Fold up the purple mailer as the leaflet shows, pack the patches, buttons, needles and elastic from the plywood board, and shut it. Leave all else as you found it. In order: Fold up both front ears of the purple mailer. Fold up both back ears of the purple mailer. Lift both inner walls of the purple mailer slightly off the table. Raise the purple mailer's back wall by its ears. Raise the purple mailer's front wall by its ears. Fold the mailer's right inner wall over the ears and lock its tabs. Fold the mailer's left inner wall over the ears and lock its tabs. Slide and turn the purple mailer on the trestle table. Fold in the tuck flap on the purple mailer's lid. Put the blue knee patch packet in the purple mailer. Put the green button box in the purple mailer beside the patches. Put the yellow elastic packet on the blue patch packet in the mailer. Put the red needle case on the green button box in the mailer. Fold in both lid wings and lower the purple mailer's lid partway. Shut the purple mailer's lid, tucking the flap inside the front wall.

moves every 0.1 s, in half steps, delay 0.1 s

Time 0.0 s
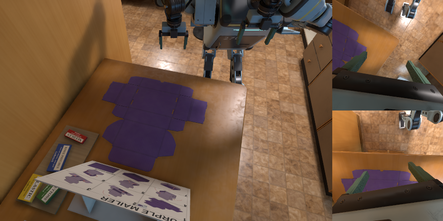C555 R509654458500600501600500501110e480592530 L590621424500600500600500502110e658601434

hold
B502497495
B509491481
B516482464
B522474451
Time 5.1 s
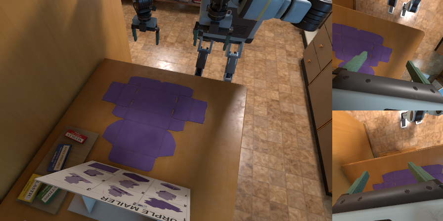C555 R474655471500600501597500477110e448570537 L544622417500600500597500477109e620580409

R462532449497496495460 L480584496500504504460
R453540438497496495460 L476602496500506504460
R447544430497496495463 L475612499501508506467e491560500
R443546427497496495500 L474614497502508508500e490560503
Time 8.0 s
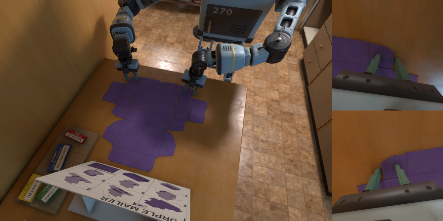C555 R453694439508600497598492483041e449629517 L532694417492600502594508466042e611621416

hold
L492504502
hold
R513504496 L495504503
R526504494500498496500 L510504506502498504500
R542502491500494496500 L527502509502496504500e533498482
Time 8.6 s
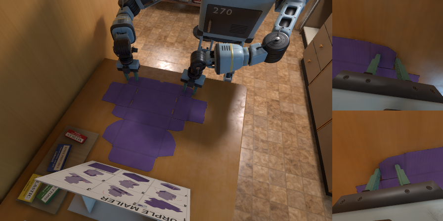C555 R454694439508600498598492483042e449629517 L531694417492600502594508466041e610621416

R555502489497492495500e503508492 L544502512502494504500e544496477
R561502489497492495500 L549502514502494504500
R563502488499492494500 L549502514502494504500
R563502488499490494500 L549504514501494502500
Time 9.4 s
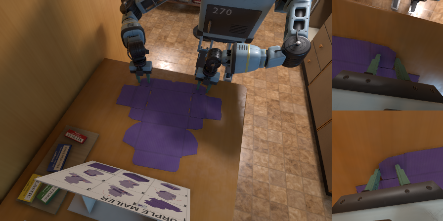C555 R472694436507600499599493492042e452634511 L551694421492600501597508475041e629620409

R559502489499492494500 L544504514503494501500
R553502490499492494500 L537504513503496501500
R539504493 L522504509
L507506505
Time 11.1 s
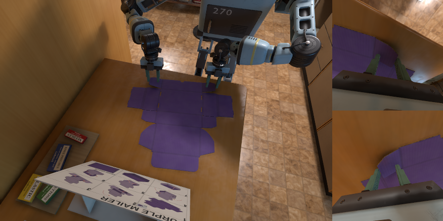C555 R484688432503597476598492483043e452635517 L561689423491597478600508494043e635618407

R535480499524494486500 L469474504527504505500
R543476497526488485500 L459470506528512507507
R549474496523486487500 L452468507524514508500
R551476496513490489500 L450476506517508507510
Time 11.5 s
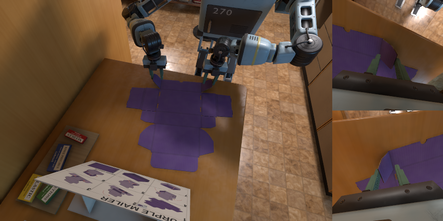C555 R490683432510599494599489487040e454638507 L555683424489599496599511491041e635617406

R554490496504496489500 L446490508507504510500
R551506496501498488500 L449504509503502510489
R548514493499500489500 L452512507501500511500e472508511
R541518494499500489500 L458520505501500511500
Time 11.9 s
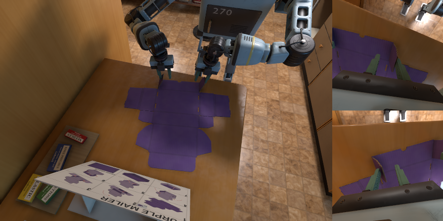C555 R501681431518598498598482490040e458642500 L544681425483598502598517489040e629618408

R536520496497500490500 L464522504501500511500
R532526498498500492500 L470526503502500508500
R525530497498500492500 L475528503502500508500
R518532496499500494500 L481532502501500506500
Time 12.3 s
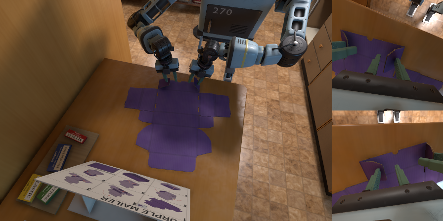C555 R509686430524597497596476490040e461646500 L536686426476597503596524489040e625621410

R511524499 L489526501
R496490502500500504500 L504494500498500496500
R479456503503500510500 L521458497497500490500
R459434502502500513500 L541436494498500487500e516452479
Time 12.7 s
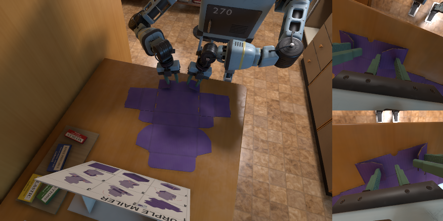C555 R510687430524597497597476490040e462647500 L536687426477597502597524489040e623624412

R442434503502500514500 L559432489499500485500e532448474
R422452499502500514500 L575452480498500486500e549460477
R413476489501500511500 L584476467498500487500e561476480
R417498465500500509500 L573498445500500491500e564486485
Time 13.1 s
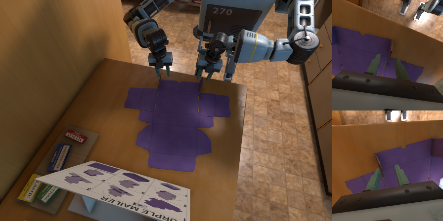C555 R495675430514599498599486490040e457640499 L549675423486599501598514488040e630614407

R428514441501498506500 L558514426501502493500
R448518419500496504500 L531520408500504496500
R468522405501494502500 L509524398499506498500
R477522396498494501500 L498522394500506500500
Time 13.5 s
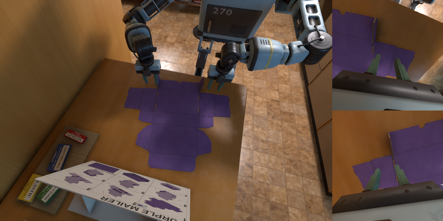C555 R482678416510599499599490492040e457637492 L560678406490600501599510486040e641613405

R477522396498494501500 L497520395498506501500e483500501
R478522398498494501500 L499520396498504501500e475500503
R479520399498496501500 L499520396498504501500e467504505
R482516411498496501500 L498518412498504501500
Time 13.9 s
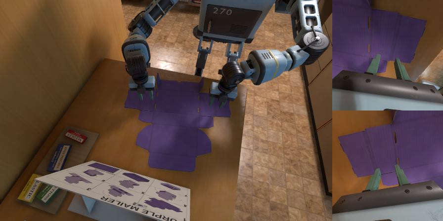C555 R477683394511599500599489496040e467636473 L560683383490600502598510483040e638613405

R487514431 L497514433498504501500
R493506461497498504500 L498506463
L499502489
R500500500498500501500
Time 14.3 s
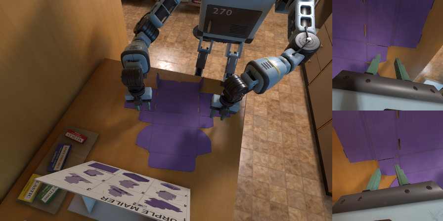C555 R474685382510600500600490498040e476630459 L560685371490599502598510480040e631615407

hold
R496504497 L497502499
R483510493500498500500 L487512500499498498500
R472518487500496500500 L474524501
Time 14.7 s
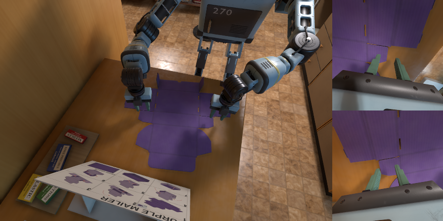C555 R473686382510600499599490498040e476630459 L559686371490599501598510481040e631615407

R478530491 L480532501500498500500
R491538495 L493534499
R499534498 L500530500
R504522498 L496522502
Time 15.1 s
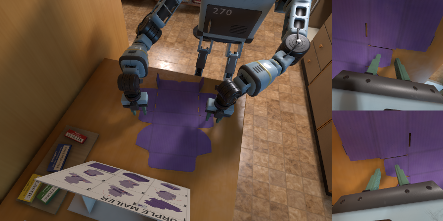C555 R470692380510599499599490500040e479629456 L556692371491600501598510482040e625618409

R509512500 L491510500
R515506499 L483506501
R516502497 L477506502
R516502497 L478506504
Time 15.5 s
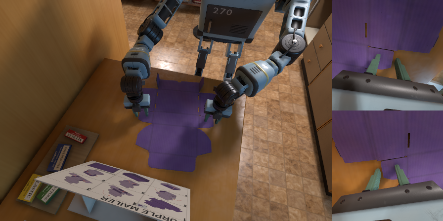C555 R472694380509600499600491500040e481630455 L554694371492600501598508482041e622620411

R510502497 L482506504
hold
hold
L487504504
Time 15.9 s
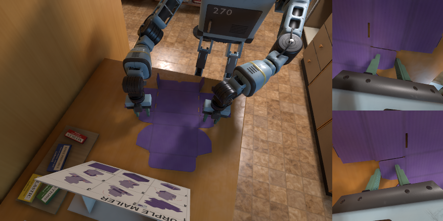C555 R473694380509600499600491499041e481631455 L553694371493600501598507482042e620620411

R504502498497500499500 L486502502498502505500
R505498497486500498500 L486498502486500509500
R505494497472502498500 L487494502472498511500e544488481
R508490498465502497500 L488490503468498511500
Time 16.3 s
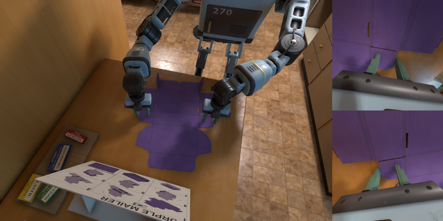C555 R473694380508599492600492499041e478633458 L553694371491599494598507482042e622619411

R510486497466504498500e460528565 L487486504469496510500
R513484496479514499500 L487484504482486509500
R516482492496522495500 L485480501496478506500
R518482491506518495500 L482480500506482504500
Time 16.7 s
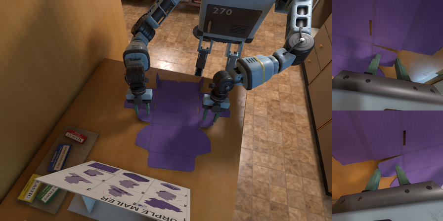C555 R473691379506596473599492492042e470639471 L552691371489596475599508489041e628617408

R521480492513510494500 L480478501514490502500
R529480495519502493500 L473476504521498503500
R536478496522494490500 L466474507524506504500
R545474496515488489500 L459470511517512507500
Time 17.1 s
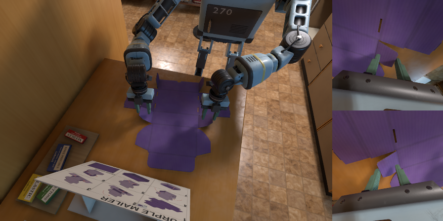C555 R475685379505599484598492484043e473635466 L550686370492599486600508497042e624615409

R551474496504486489500 L451470513505512511500
R549480496492492493500 L449478509492506511500
R553490495485500492500 L445490506485500511500e477492507
R551504496489502490500 L448504507490500511500
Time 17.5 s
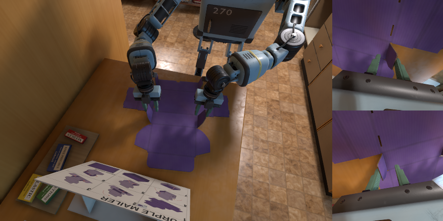C555 R486681378512598485599486491040e475634462 L540680372485598487599514491040e618613410

R547514495495500489500 L453514505498500510500
R542520495497500490500 L459520502501500511500
R536522496500500491500 L461522503501500511500
R530526497500500491500 L469526504501500511500
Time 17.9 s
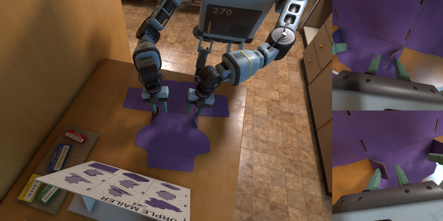C555 R495684377519596480597479491040e477639464 L530683373478596485597521490040e611615414

R525530497498500492500 L475530503500500509500
R519530498499500494500 L483532501500500504500
R511524499 L489524501
R496492500504500503500 L504492498503500496500
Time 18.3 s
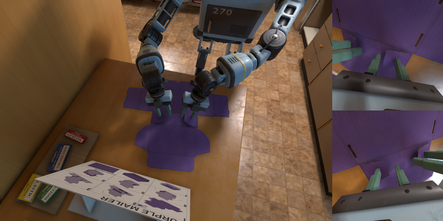C555 R500689377524595480596474491040e480642464 L525690374473595485596526490040e606619418

R481458502506500508500 L519458498505500491500
R460434504506500513500 L542436495503502488500
R442434508507498514500 L560434496504502485500e552454460
R423450519511498515500 L579450502508502485500
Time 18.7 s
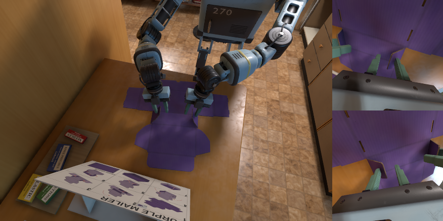C555 R494680377517597484598481491040e478638462 L531680373480597488598519490040e608615415

R415476532516498510500 L590476512515502486500
R412500544519496507500e468472511 L598500524518502487500
R414514552516494506500 L596514534515504490500
R419524563510494502500 L593526546511506495500
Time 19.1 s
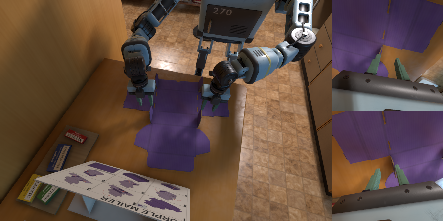C555 R476676385510599496599489492040e472631463 L550676377489599497599511490040e625610407

R425528571504494500500 L590530554505508497500e600510487
R427530575500492500500 L589530557502508499500
R430528571498492501500 L585528557500508500500
R440524560500494500500 L572526550500506500500
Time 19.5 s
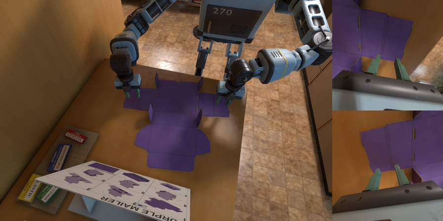C555 R459682400510600499599490497040e463632475 L569682388490600500598510485040e646613405

R454518547500496500500 L558520539502506499500
R476510525 L533512522
R491504509 L511506508
hold
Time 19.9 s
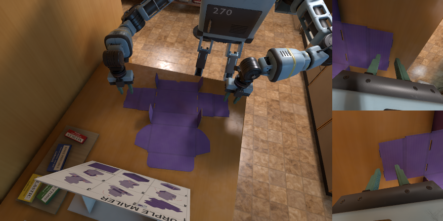C555 R451685408510600499600490500040e457632485 L579685395490599501598510481040e659615406

hold
R495516504 L495516503
R491530509 L491530504
R495536507 L493534503
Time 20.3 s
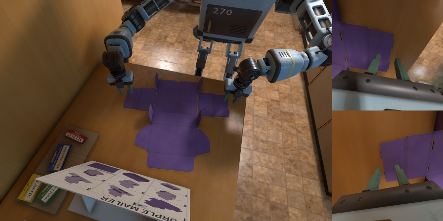C555 R450688409510600499600490499040e458633485 L579688396490600501598510481040e659616406

R498530501 L496530500e492508502
R502526499 L497526499
R504520500 L497518499
R509512500 L492512502
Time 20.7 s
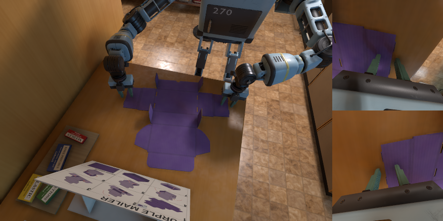C555 R450694409510600499600490500040e459635485 L578694396490600501598510481040e656618406

R514506498 L486506502
R519506498 L479506503
R521506497 L477506502
L481506502
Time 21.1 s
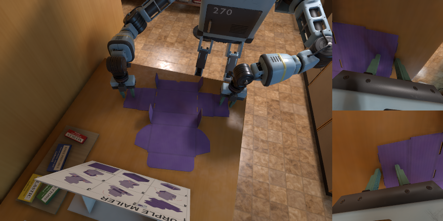C555 R452694409509600499600491499041e459636486 L576694396492600501598508482041e654619406

R510506497
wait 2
R506504499 L490504503
R505502497498500496500 L490502503498500505500
R505498497485500496500 L492498502486500507500
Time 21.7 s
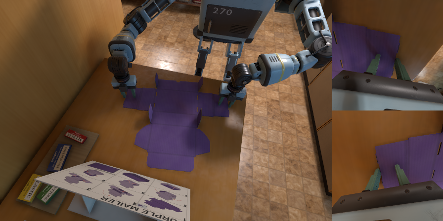C555 R453694409508600499600492499041e459636486 L575694396493600501598507482042e653619406

R505494497472502498500 L492494502474498510500
R506490499466502498500 L489488501468498511500
R510484497466504498500 L491484500469496510500
R511482495479514499500 L491480500481486507500
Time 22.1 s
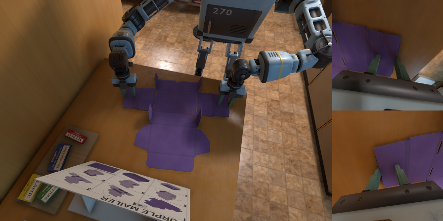C555 R453693409508598483600492499041e456637495 L575693396489598484598508482041e655619406

R512480492494524496500 L488478499495476504500e490492498
R512476492503520492500 L486474498505480506500
R515470495508510489500 L486468498509490509500
R521464497513504485500 L483462501514496511500
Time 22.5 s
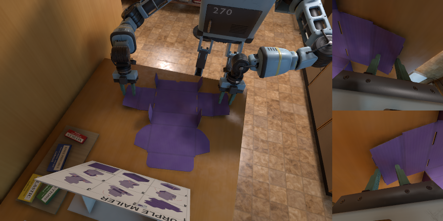C555 R453688408506596474599490486042e455636499 L574688395490597476599509495041e654617406

R525458497516498481500 L478458504520502515500
R530456497518492478500 L471454505522508518500
R534454497517488476500 L467450505522512518500
R540452496516486477500 L462450505520514519500
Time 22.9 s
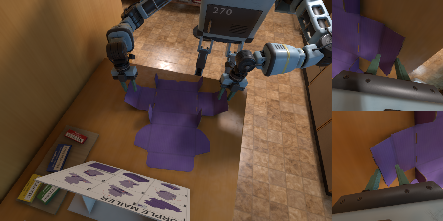C555 R457680408517598485597481485041e455634492 L570680396481598489598519496041e657615406

R545450496514486478500 L456450505518512520500e494488496
R547454495507490483500 L454454506511508515500
R547458495503496488500 L452458507503504512500
R545468496 L454470506
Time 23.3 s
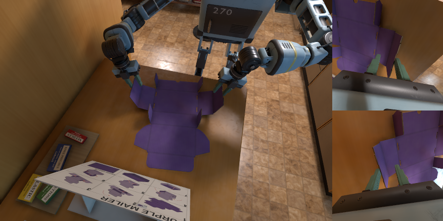C555 R466670407531595497595469491040e457631484 L562669397469595503595531491040e655612405

R536480496e498496496 L465480506
R494502501502500508500 L506502499498500492500
R449522504501500517500 L550522494498500481500
R426536507500500524500 L575536491498500477500
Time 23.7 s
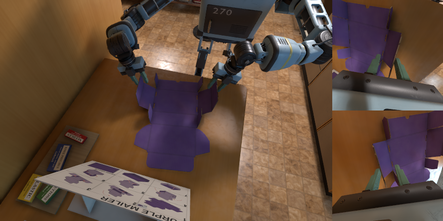C555 R471666407531595497595469491040e457630483 L556665398469595503594531490040e650611404

R421538507501500526500 L581538488499500474500e527492500
R439502498502500523500 L558504483498500477500
R463466487501500517500 L532466478499500483500
R484466490503500510500 L512466488499500489500
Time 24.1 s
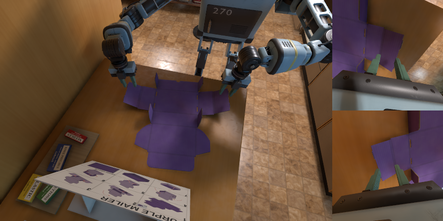C555 R456671407514599498599486491040e456628484 L571670395486599502598514490040e655609404

R496488497502500504500 L503488496
L500500500
hold
R503500496500496500540 L497500499501504502534
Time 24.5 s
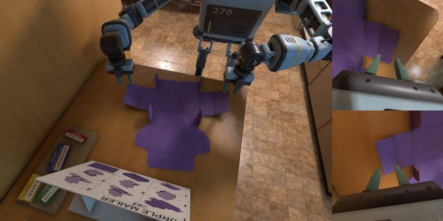C555 R454666406510600499599490491040e456626482 L573666393491600501599509490040e654606404

R515502486498476501540 L484498499501522502500
R528502471497454504540 L470496501502542504500
R536502463497442504529 L459494502504556505500
R538504460497436504500 L456494501506562504500
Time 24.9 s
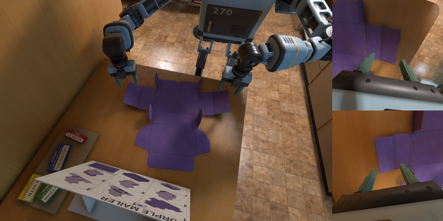C555 R457667403509600500599491509074e457626479 L570666393490599504596511474074e651606403

R540504459497434504500 L458492500504564503500e449492500
R540502459497434504500 L459492502503566505500e450492502
R538502460495434504500 L459492502504564505500e445496506
R540502459495434504500 L458492500504564505500e440498509
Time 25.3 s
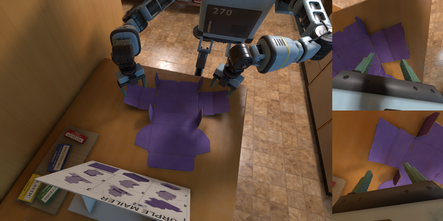C555 R466667394506600502583494555089e463624469 L560664393491599512572515433074e640606404

R540504459497434504500 L456492501504564505500e436498510
R540504459497434504500 L458494500504564503500e434498514
R540502459495434504500 L458492500503564505500e434494516
R538504460495438504500 L460494499503562505500
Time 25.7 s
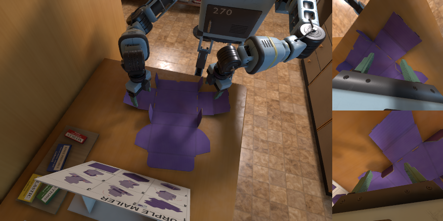C555 R475668385503600502546497589089e469622461 L551663394496598520532520408074e627605406

R529522468496452502500 L467506500504554503500
R519538480498468501500 L474518501503540501500
R507530492500484500500 L487514500501522502500
R503510496 L496504500
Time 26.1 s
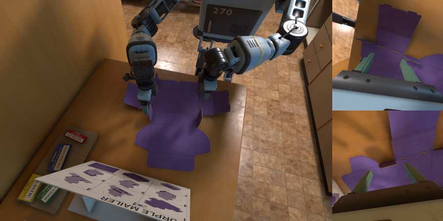C555 R481673378500600500511500599089e475622455 L544664394502597523494523403074e614606411

hold
hold
R501524497
R504546494500498500500 L499500503
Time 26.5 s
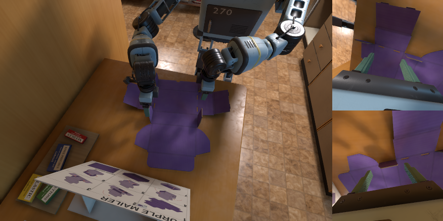C555 R482674378501600500509500600089e476622455 L543664394502597523490523403074e613606411

R505556496 L499500503500502500500
R501550497 L499500503
R500530500
hold
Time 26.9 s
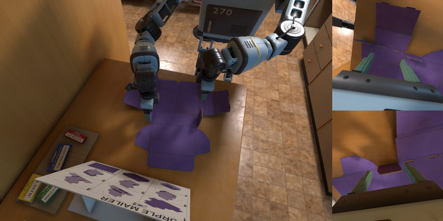C555 R482684377501600500508500600089e479626454 L543664394502597523490523403074e613606411

R500500500
hold
R500500500500500500467
R500500500
hold
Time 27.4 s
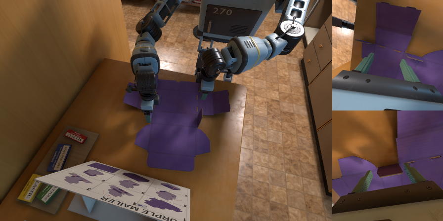C555 R483686377501600500508500600081e480626454 L543664394502597523490523403074e613606411

hold
hold
hold
R500502500498500501500
R500498504484500503490
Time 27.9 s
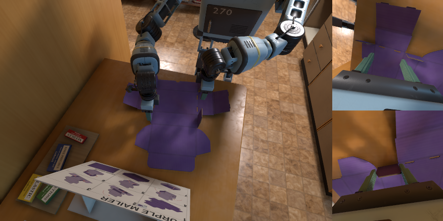C555 R482685377501600500508500600064e479626454 L543664394502597523490523403074e613606411

R500494509469500504500
R498492514461500503500
R498494514461500503500
R500494513461500503500e451516574
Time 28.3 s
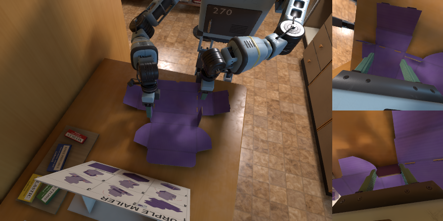C555 R483684379498597478508523597063e470631465 L543664394502597523490523403074e613606411

R500496513461500503500
R501498515460500504500 L500500500
R501498515461500506500
R501500517462498505500
